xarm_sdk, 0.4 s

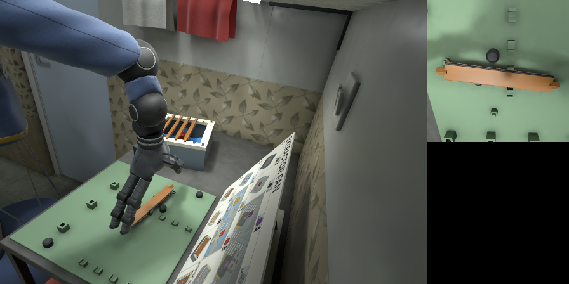R 368 -843 55, 4 3 -100, -92 -39 -5, 152, tips 0 -119 157, 15 118 160, -15 119 160. Base. Camera 143 -1279 521, 60 62 -50, 76 -65 11
arm.set_servo_cartesian([368.2, -843.0, 55.2, -177.2, 0.8, -67.1])
arm.set_gripper_position(850)
arm.move_thumb(0.0, -118.9, 156.6)
arm.move_index(15.2, 117.8, 160.4)
arm.move_middle(-15.2, 119.2, 159.7)
base.move(0.0, 0.0, 0.0)

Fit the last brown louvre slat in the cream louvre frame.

arm.set_servo_cartesian([369.8, -843.0, 33.8, -178.2, 0.7, -67.1])
arm.move_thumb(0.0, -119.2, 156.2)
arm.move_index(15.2, 118.5, 159.8)
arm.move_middle(-15.2, 119.1, 159.8)
